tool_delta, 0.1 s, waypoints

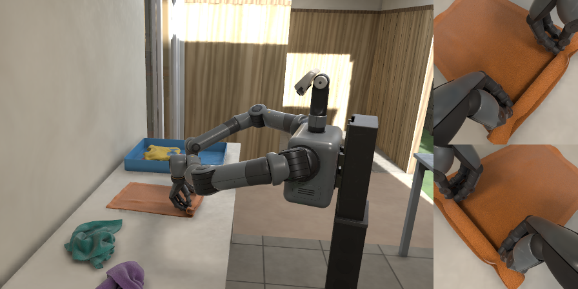R -78 773 1705, 57 81 -12, -82 56 -13, 0, tips 16 46 121, 24 52 124, 6 58 125, -13 49 121. L -105 775 1539, 58 81 -10, 72 -57 -41, 0, tips 18 -44 121, 25 -58 125, 6 -57 125, -13 -51 121. Base. Camera 1605, 1 30 95, 100 -3 0

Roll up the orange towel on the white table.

R499500499500500500500t501494502i500503500m500499499r499508500 L500500500500500500500t503475486i498520491m500510495r500500500 B500500500
